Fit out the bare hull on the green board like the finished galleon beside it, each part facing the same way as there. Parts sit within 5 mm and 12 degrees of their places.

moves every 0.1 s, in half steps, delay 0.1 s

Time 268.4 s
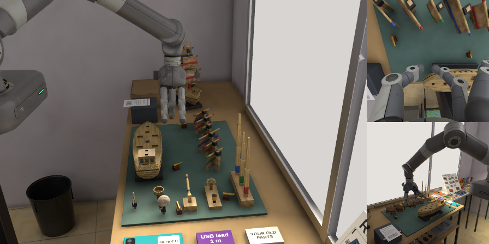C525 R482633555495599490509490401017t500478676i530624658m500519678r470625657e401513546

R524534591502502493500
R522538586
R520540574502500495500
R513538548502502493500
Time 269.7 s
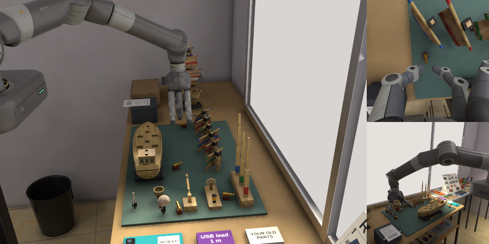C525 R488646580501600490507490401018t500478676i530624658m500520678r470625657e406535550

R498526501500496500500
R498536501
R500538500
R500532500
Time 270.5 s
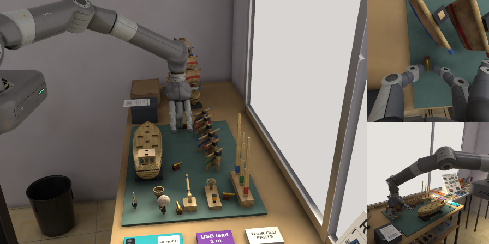C525 R488656580501600490509490401018t500478676i530624658m500520678r470625657e408542550

Rt500505500m500495500
hold
Rm500495500
Rt500505500m500494500
Rt500505500m500495500
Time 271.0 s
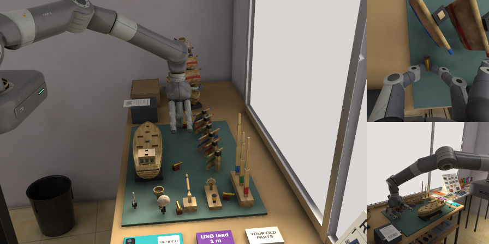C525 R488656580501600490509490401009t500482676i530624658m500515678r470625657e408542550

Rt500505500m500494500
Rt500501499m500496498
Rt500505497i500498501m500490495r500496504
Rt500509495i500494505m500484492r500493506
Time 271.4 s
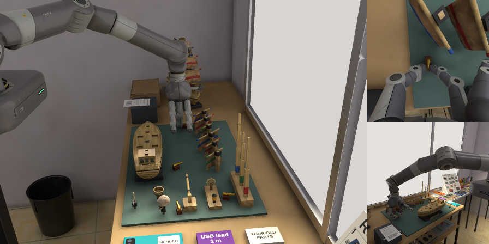C525 R488656580501600490509490401004t500485676i530624658m500512679r470625657e408542550

Rt500511495i500491507m500483492r500493506
Ri500492506r500492506
Rt500509497i500495504m500487494r500492506
Rt500505498i500498501m500492497r500492506
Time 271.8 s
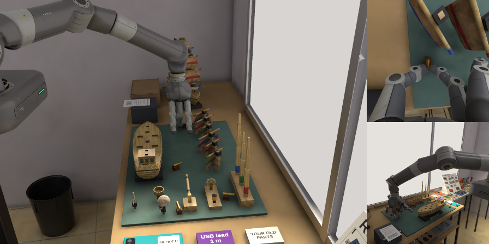C525 R488656580501600490509490401002t500485675i530611668m500511677r470617663e408542550

Rt500504499m500494498r500492505
Rr500492505
Ri500497502r500494504
Ri500495503m500493497r500493504
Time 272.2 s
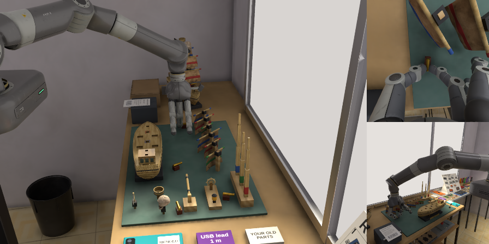C525 R488656580501600490509490401003t500485676i530609669m500511678r470606671e408542550

hold
Ri500498501r500498501
Ri500498501r500498501
hold
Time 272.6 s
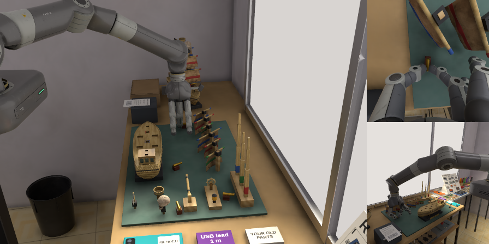C525 R488656580501600490509490401003t500485676i530603673m500511678r470601674e408542550

hold
R500486500i500498501
R499468498
R495448493
R490438484499500503500e480458503
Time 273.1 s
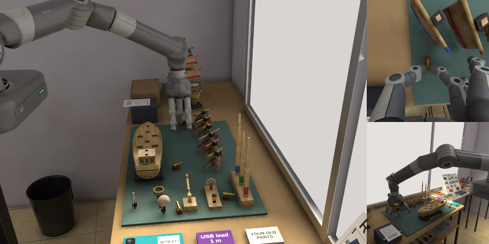C525 R487650580501600491509490401003t500485676i530602673m500511678r470600674e406536550

R479432465497500503500t500505498i500498501r500498500
R464436445496498506500t500506498i500497501m500492497r500498501
R454444429496498506500t500507497m500490496r500497501
R451454422496500506500t500508497i500497501m500488495r500497501
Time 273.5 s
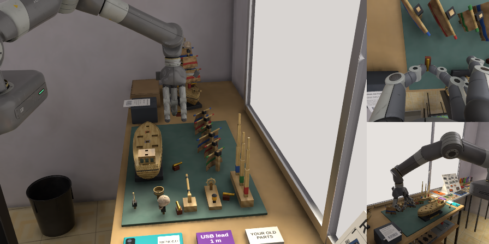C525 R480636569498599489510489401003t500485676i530599675m500511678r470598675e398522550

R447464417494500508500t500509496i500496502m500486494r500497501
R447472415494500508500t500510496m500485493
R446478413496500506500m500484493
R444482414496500506500t500511496e470456487
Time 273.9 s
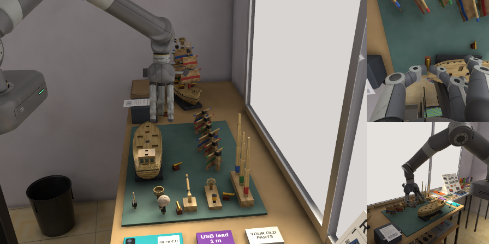C525 R471630553494599487510488401002t500485675i530595676m500511678r470595676e393511548

R444488412494500508500
R446496413494500508500
R449504416494500506500
R453510426494500506500t500509496m500486494r500499501
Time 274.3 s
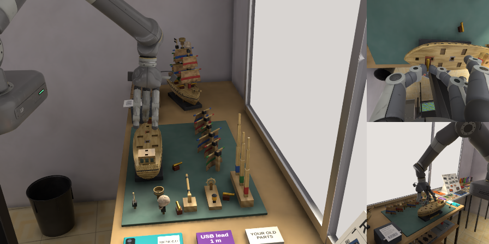C525 R457628532489598484511485402002t500486675i530595676m500511678r470595676e387499544

R467516448496500506500t500510495m500485493
R483520470498500505500m500484493
R493514487t500509496m500486494
R497506497498500501500t500505498i500499500m500491497r500499500
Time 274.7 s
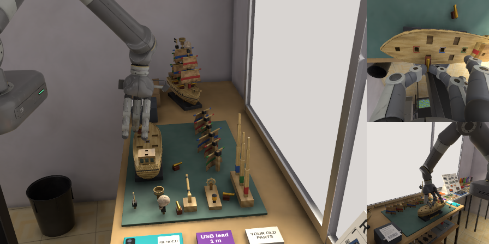C525 R452632524486597483512484402002t500486675i530595676m500511678r470595677e388498543

Rt500504499i500500499m500493498r500501499
Ri500502499m500493497r500502499
Rr500503499
Rt500505498
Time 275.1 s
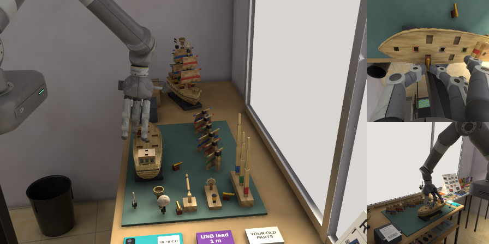C525 R452632524486597482512483402003t500485676i530596676m500511678r470596676e388499543

hold
hold
R501504496
R500508494
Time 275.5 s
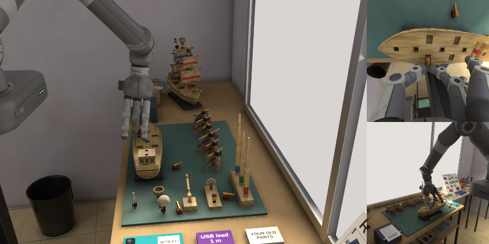C525 R452632524486597482512483402003t500485676i530597675m500511678r470597676e388499543

R499508496i500501499r500501499
R500506500
R503506501
R503506501
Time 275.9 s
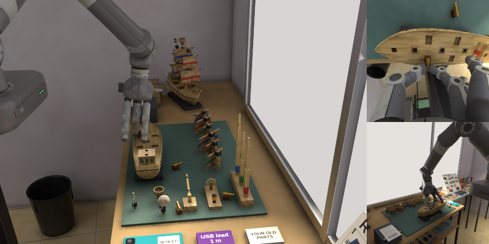C525 R452634523486597482512483402003t500485676i530597675m500511678r470597675e389500544

R500504500
R500502500t500506498m500492497r500499500
R500502500t500507497i500499501m500490496r500498501
Ri500498501
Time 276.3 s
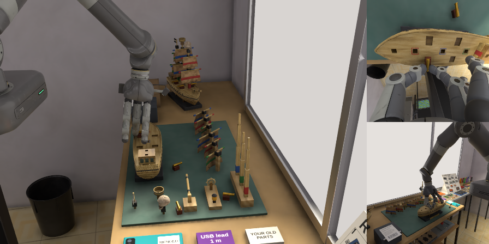C525 R452635523486597482512483402003t500485676i530598675m500511678r470597675e389501544

Rt500508496m500488495r500498501
Rt500509496i500498501m500487494
Rt500510496m500485494
R501492497501500502500
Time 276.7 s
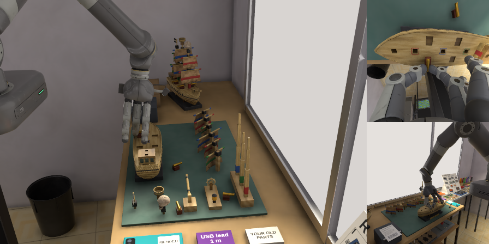C525 R452635523486597482512483402002t500486675i530596676m500511678r470595676e389501544

R501486497501502504500
R502488499505504509500m500484493
R502494499507506514500
R504496499507508514500
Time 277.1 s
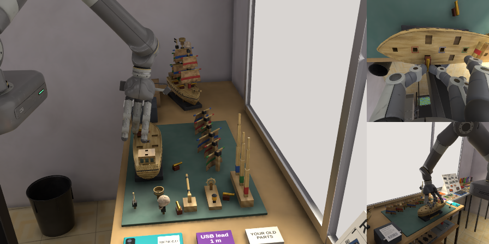C525 R452632523481597485510486401002t500486675i530595676m500511678r470595676e391499542

R504498499506506511500
hold
R500498500
hold
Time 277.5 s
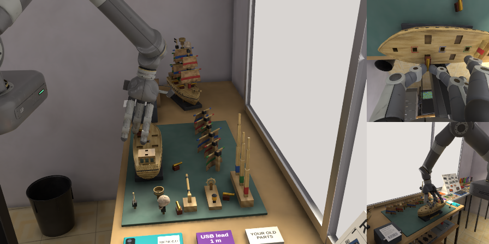C525 R453632523475596488508490401002t500486675i530595676m500511678r470595676e398499540

hold
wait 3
R497506499
R497510497
R499510498
